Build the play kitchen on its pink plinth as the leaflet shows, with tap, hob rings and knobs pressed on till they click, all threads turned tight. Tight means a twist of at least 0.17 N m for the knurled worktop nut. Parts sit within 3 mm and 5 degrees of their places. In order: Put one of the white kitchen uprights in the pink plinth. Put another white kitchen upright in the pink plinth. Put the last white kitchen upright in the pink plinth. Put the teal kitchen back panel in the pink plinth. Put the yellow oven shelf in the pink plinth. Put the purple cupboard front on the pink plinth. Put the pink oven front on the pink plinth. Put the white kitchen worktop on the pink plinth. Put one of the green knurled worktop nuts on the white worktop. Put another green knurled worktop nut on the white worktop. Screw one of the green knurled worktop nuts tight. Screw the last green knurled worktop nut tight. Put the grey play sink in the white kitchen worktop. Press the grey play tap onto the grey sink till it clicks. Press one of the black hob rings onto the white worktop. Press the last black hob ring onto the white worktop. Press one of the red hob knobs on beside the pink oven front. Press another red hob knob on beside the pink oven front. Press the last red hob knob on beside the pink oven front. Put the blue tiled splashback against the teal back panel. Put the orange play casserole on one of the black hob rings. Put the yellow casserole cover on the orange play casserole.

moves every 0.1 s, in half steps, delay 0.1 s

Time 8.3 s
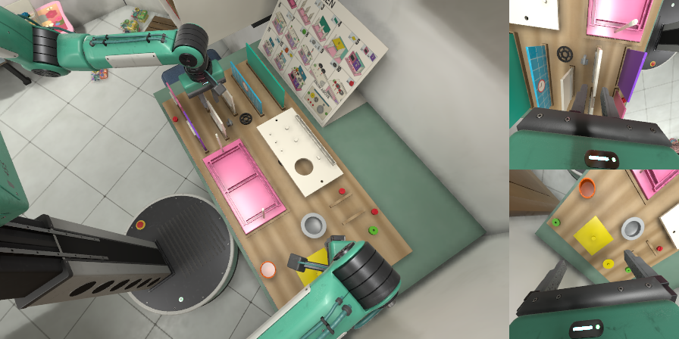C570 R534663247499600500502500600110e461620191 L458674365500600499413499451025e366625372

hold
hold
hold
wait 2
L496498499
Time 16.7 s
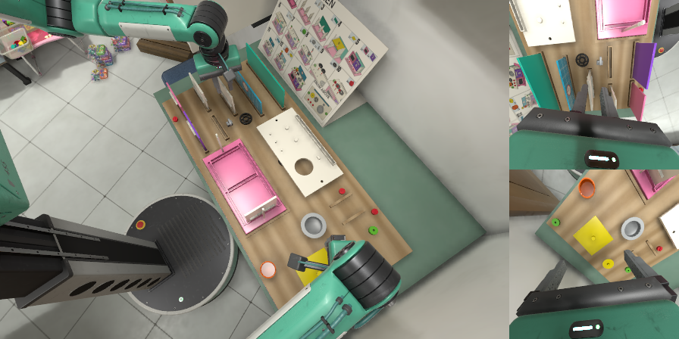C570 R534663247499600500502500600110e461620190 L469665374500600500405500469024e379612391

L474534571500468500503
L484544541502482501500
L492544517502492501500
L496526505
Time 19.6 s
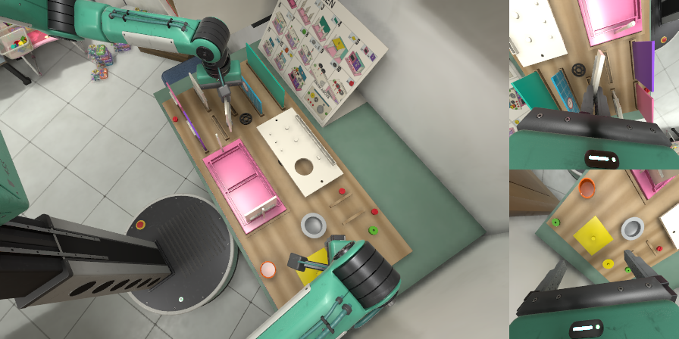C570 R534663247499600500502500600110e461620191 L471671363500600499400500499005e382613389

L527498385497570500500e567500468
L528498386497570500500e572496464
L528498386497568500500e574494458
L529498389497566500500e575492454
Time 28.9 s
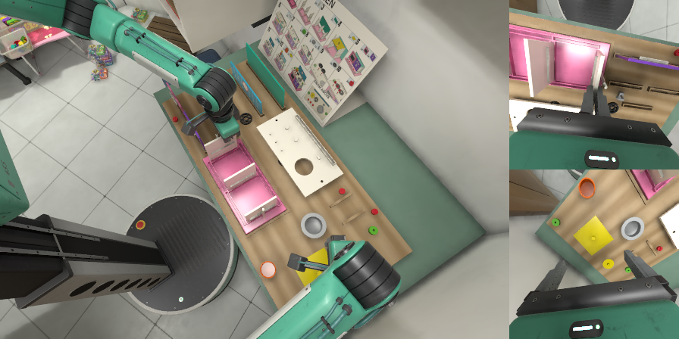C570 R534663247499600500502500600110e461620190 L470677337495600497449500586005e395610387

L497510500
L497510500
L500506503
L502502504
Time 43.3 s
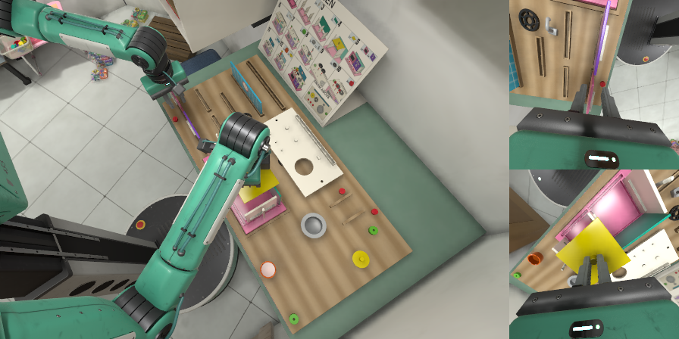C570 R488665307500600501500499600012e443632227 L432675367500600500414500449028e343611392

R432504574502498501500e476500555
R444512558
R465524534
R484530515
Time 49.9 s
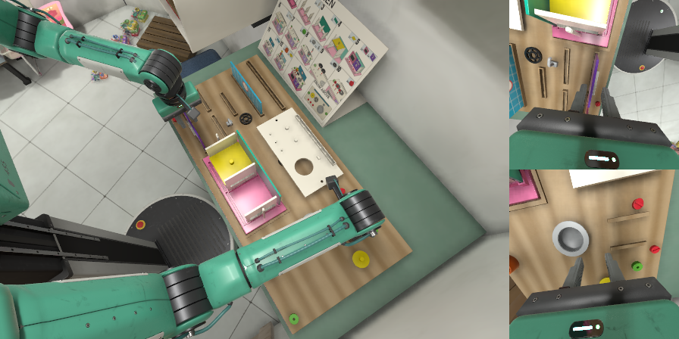C570 R545692276500600501586500551041e461629235 L443675350500600500414500449028e355619383

L498542499
L498544499
L498536499
L497524500
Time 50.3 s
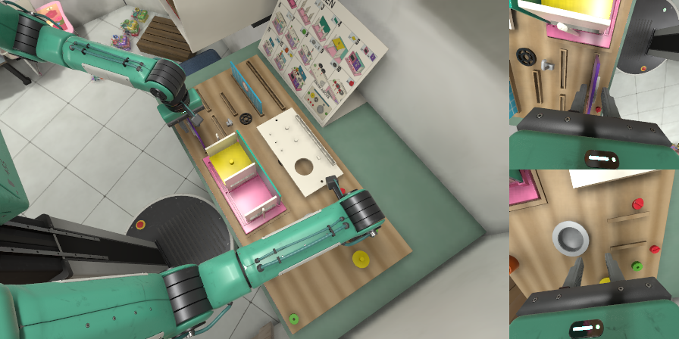C570 R545692276500600501586500551041e461629235 L443683350500600500414500449028e355620381

L497510500500500500472
hold
hold
hold
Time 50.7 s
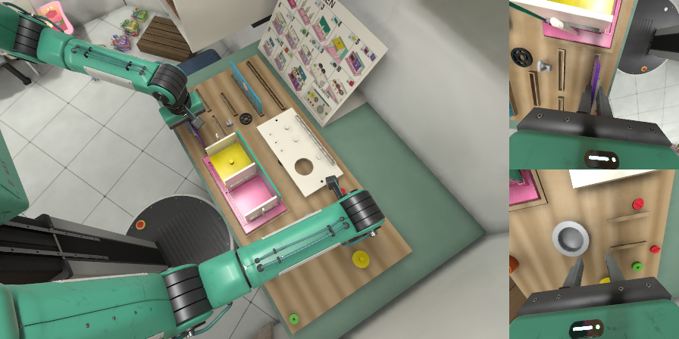C570 R545692276500600501586500551041e461629235 L443686350499600500414499449010e355620380

L498494499e504496508
L498466499e504492515
L498432499
L500406497
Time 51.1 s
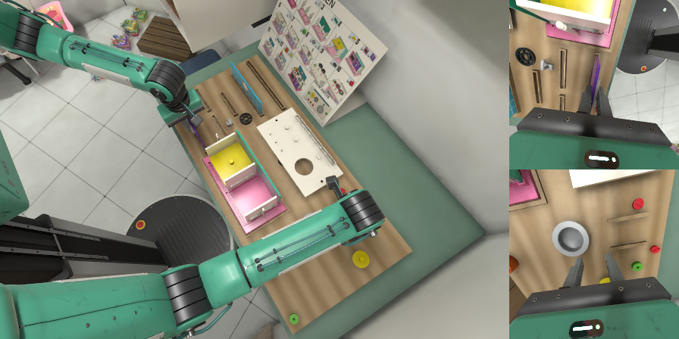C570 R545692276500600501586500551041e461629235 L443681350500600500414500449010e355620381

L500390493e517490518
L508394479e534496511
L519412462
L534436435
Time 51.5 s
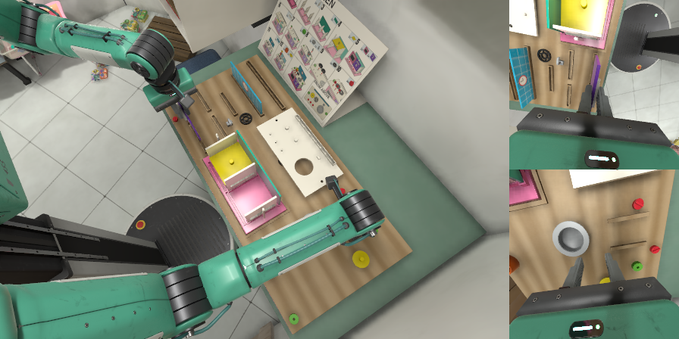C570 R545692276500600501586500551041e461629235 L444658347500600500414500449010e359618384

L545460414503500502500
L552482401e591522436
L553494397502500501500e588516433
L553500397502500501500e583514427
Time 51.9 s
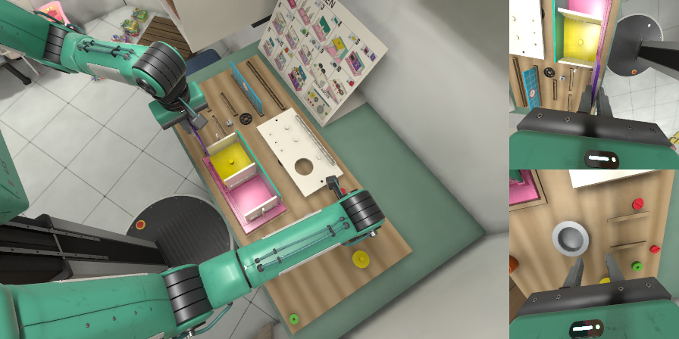C570 R545692275500600501586500551041e461629235 L455651328498600502414499449010e376623373

L554500398e581508423
L551498399502500501500e576500422
L551498399e572494421
L547502408500500500500e563492427
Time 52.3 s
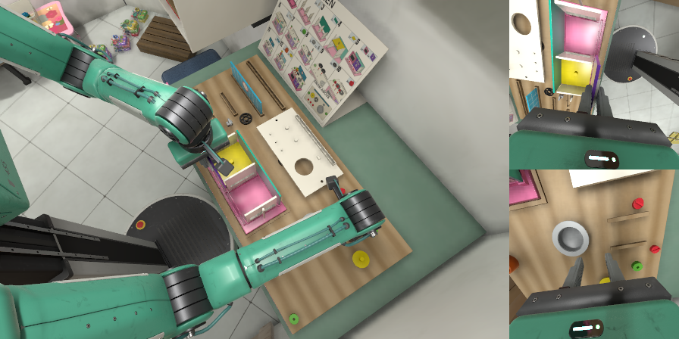C570 R545692275500600501586500551041e461629235 L467651305497600503414499449010e394625356

L541512423500500500500e549490439
L527536448e526494459
L512562474e503502480
L500586493e488508493
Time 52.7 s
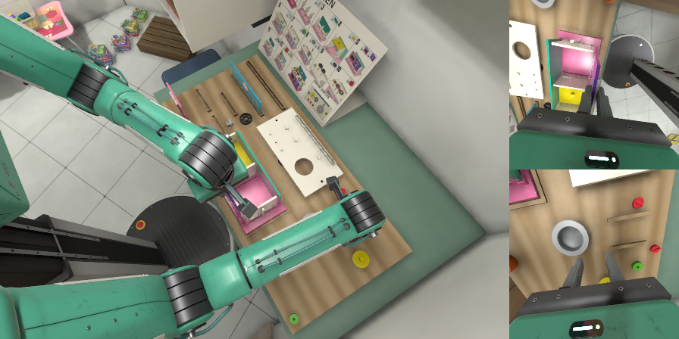C570 R545692275500600501586500551041e461629235 L475657290496600504414499449010e404623343

L496596499e484508498
L496580502
L497552500
L497524500
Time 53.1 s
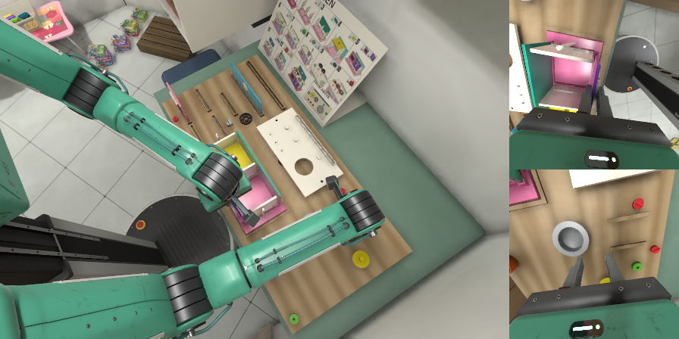C570 R545692275500600501586500551041e461629235 L476675289496600504414499449010e402624341

hold
hold
hold
hold
hold
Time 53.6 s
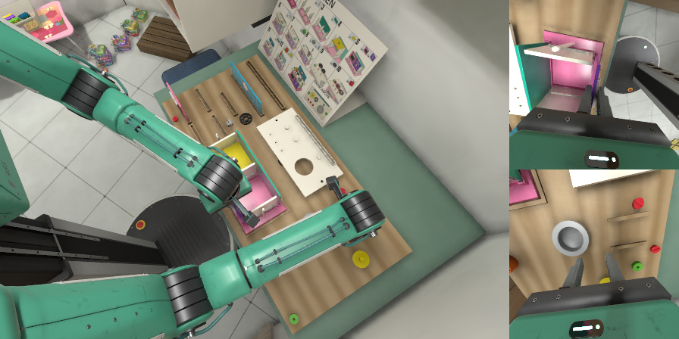C570 R545692275500600501586500551041e461629235 L476677289497600503414499449010e401625341

hold
L496498502
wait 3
L497502500
L499506502
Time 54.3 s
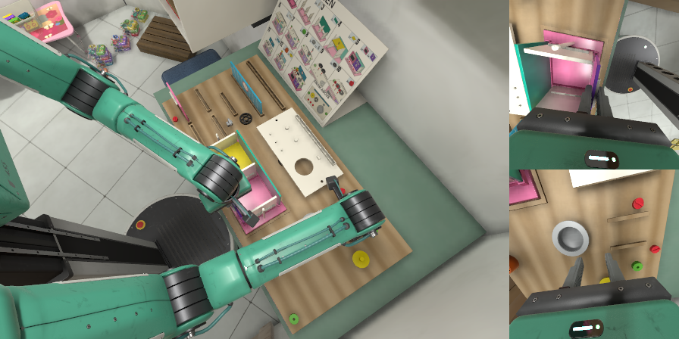C570 R545692275500600501586500551041e461629235 L475677290497600503414499449010e401625341

L499510502
L497510500
L498504496
L501500496
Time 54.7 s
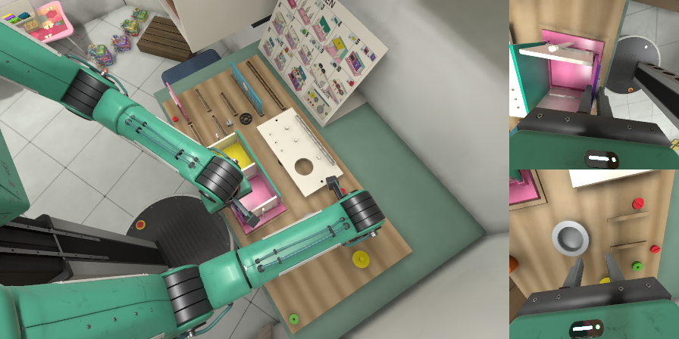C570 R545692275500600501586500551041e461629235 L475680290496600503414499449010e400625341

L498504499498500499500
L496510502495500496500
L495510504494500495500
L495508504495500496500
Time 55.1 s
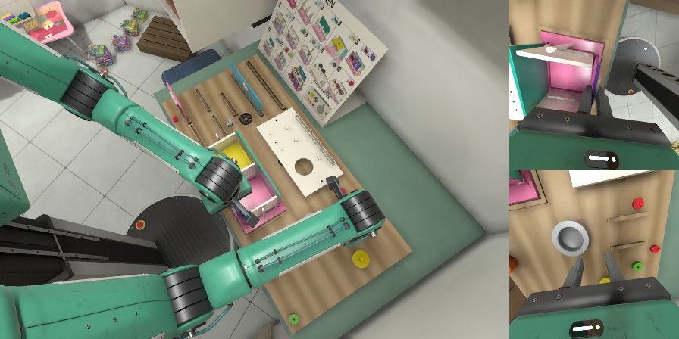C570 R545692275500600501586500551041e461629235 L475682289498600501414499449010e400625341

L496506502497500498500
hold
hold
L497500500500500500513
hold
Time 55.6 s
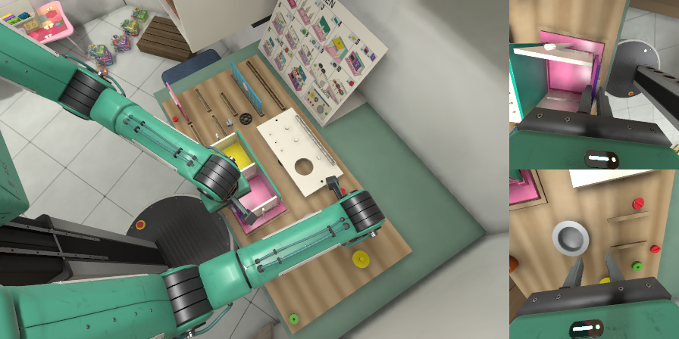C570 R545692275500600501586500551041e461629235 L475682290499600500414499449010e398626342

hold
hold
L497480500
L497448500e509494512
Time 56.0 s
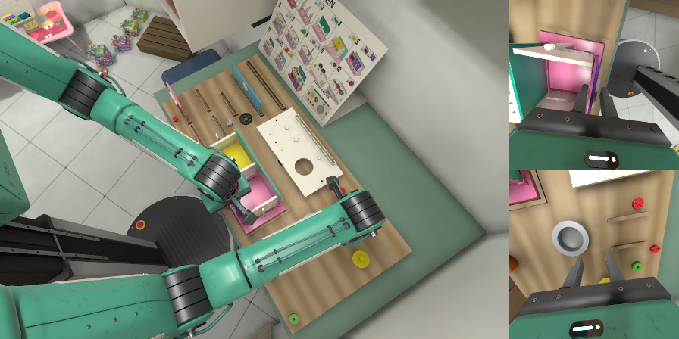C570 R545692275500600501586500551041e461629235 L475683290499600500414499449023e398626342

L492432511e506494522
R497498500 L482440531
L467460558
L451482585
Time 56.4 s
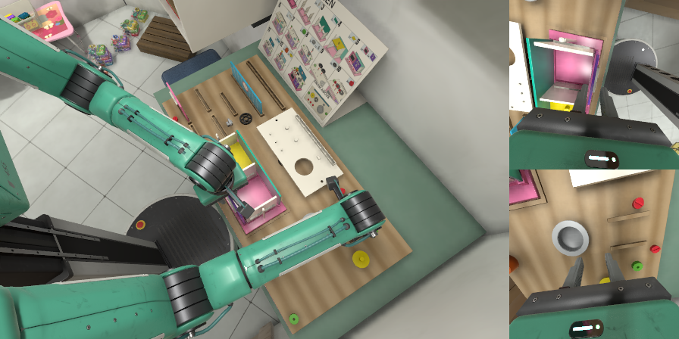C570 R545692275500600501586500551041e461629235 L474671293499600500414499449023e397625346

L439496604500500500503e432502584
L434500611e427494590
L435500609e423488585
L437500607e423482579
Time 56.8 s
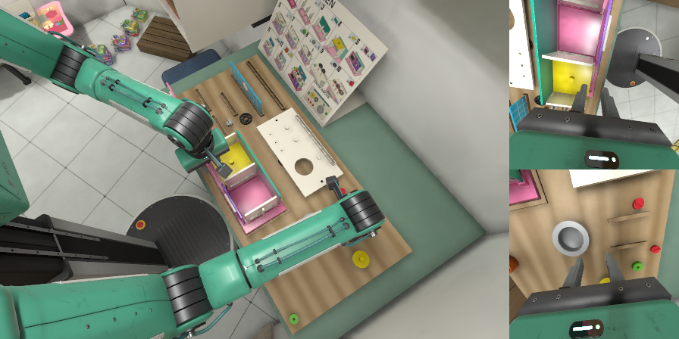C570 R545692275500600501586500551041e461629235 L462668314500600499414499449026e383626363

L437500607e422476577
L438498609e421470575
L437498610500500500503e419462571
L437500607e419456567
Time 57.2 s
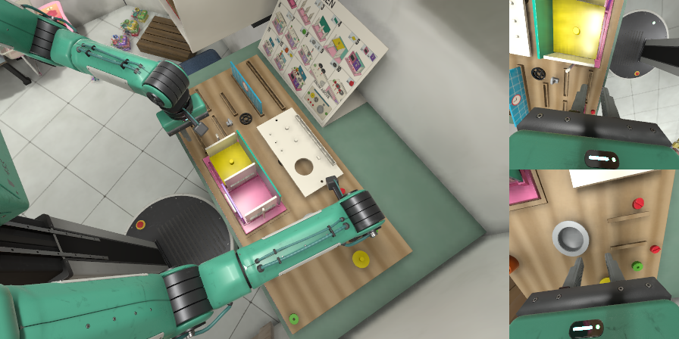C570 R545692275500600501586500551041e461629235 L448669338499600499414499449026e365620380

L435500609e422450564
L438500609e423444559
L441502601e431444551
L449506587
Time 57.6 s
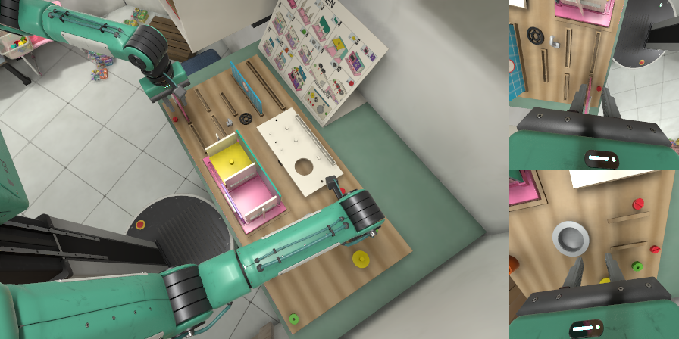C570 R545692276500600501586500551041e461629235 L434669363500600499414499449029e346609395

L463518562
L480532533
L492532511
hold
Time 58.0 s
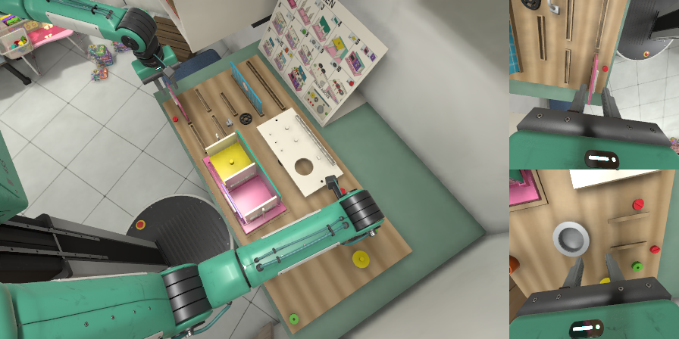C570 R545692276500600501586500551041e461629235 L426673378500600499414499449029e337602400

hold
L498498499501502498500
hold
hold
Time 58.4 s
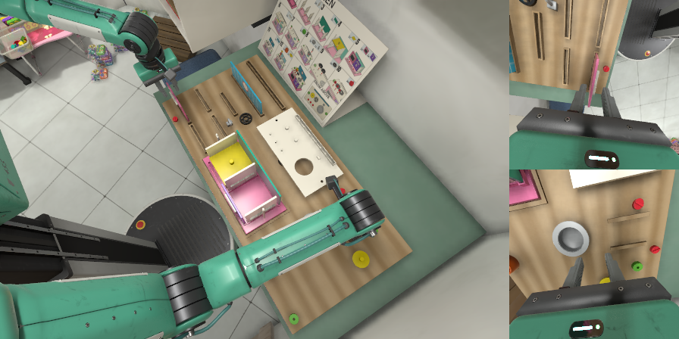C570 R545692276500600501586500551041e461629235 L426675378500600499414499449029e337602399

L500520497
L500540497
L500544497
L500536497
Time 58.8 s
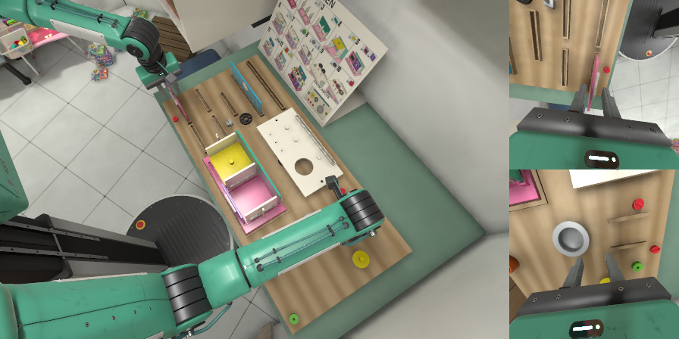C570 R545692276500600501586500551041e461629235 L426680378500600499414500450029e337604398

L498522499
L498508499501500498471
hold
hold
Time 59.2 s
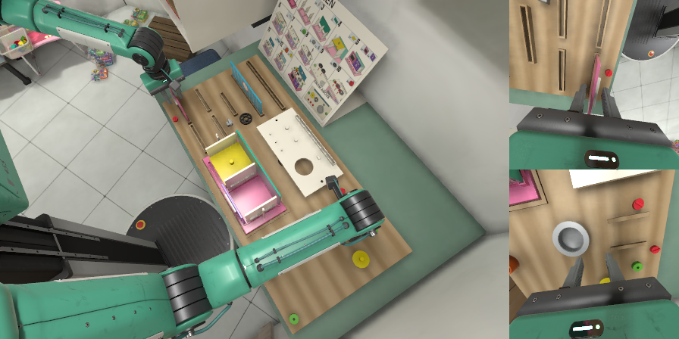C570 R545692276500600501586500551041e461629235 L426686378500600499414500450021e338605396

hold
L498492499
L498462499e502486517
L501424496
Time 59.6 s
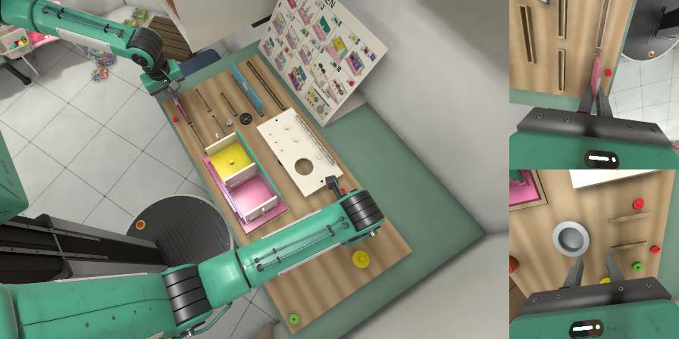C570 R545692276500600501586500551041e461629235 L426685378500600499414500449010e337605396

L505396486
L512384474
L526394449499500502500
L539416422e564530491
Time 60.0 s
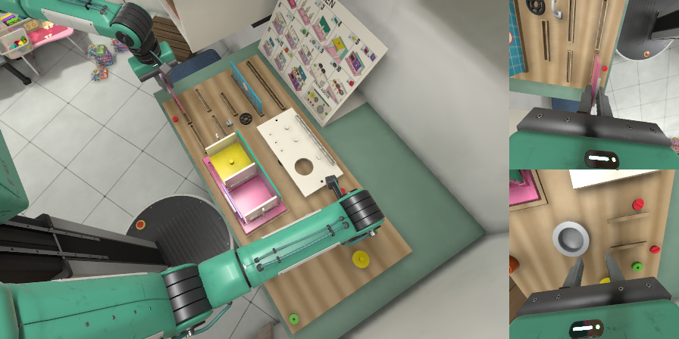C570 R545692276500600501586500551041e461629235 L427664375501600500414501450010e337601401

L552448401497500500500e584546471
L560474390e592556451
L562490384498500499500e594558438
L559496385497500498500e592552434
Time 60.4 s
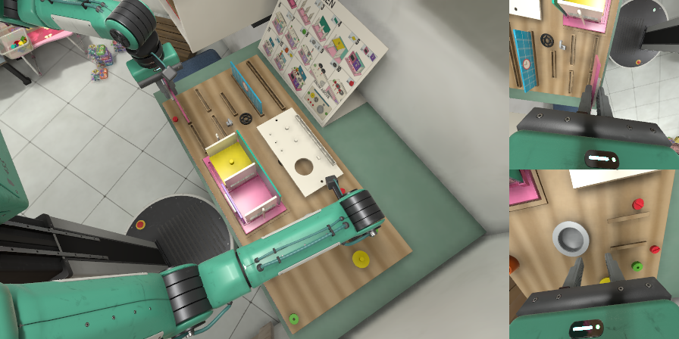C570 R545692276500600501586500551041e461629235 L438652355500600498414499450010e354610395

L559498385e591546429
L560500387497500498500e589536425
L555498397e580526427
L547502408496500499500e568520433
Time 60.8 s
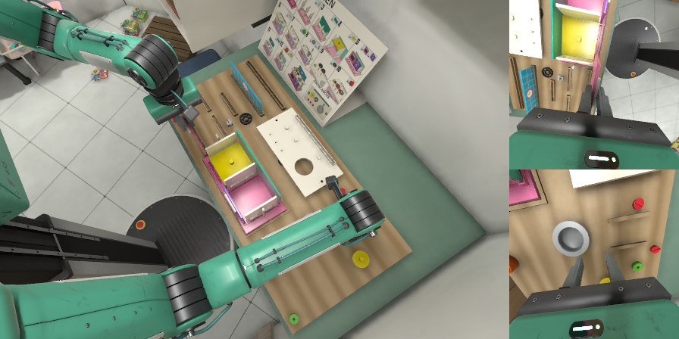C570 R545692275500600501586500551041e461629235 L452652330501600496414499450010e374621379

L531524436e537512455
L515550466e508508476
L504584488e487508488
L498604499e479508492
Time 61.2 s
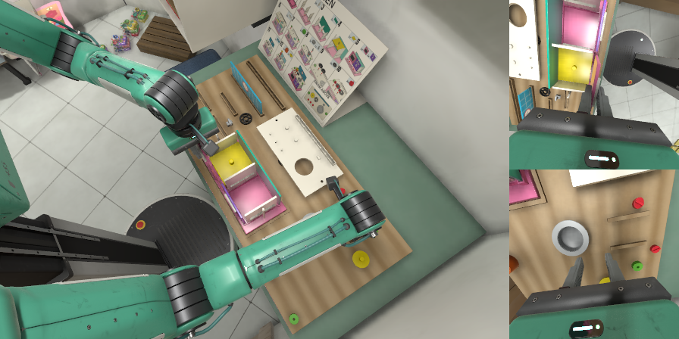C570 R545692275500600501586500551041e461629235 L460657315501600495414498450010e383624368

L496590502e479506494
L498560503e488504496
L497530500e494502498
Le498500499
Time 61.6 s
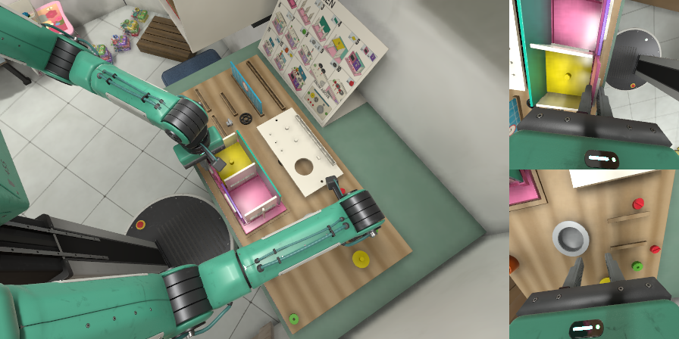C570 R545692275500600501586500551041e461629235 L460676315502600494414499450010e380625366

hold
L497498500
hold
L499502502500498500500
L499506502
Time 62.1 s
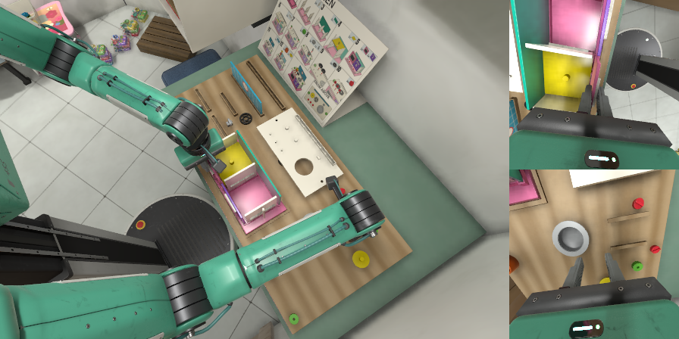C570 R545692275500600501586500551041e461629235 L460678315502600494414499450010e379625366

L497510500
L497510500
L496506502
L495502504
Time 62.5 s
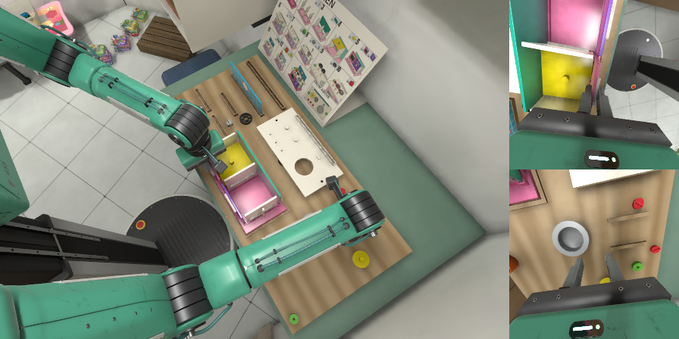C570 R545692275500600501586500551041e461629235 L460680315502600494414499449010e379626366

L496504502503498500500
L498508499506498502500
L500510497506500505500
L501510498505500504500
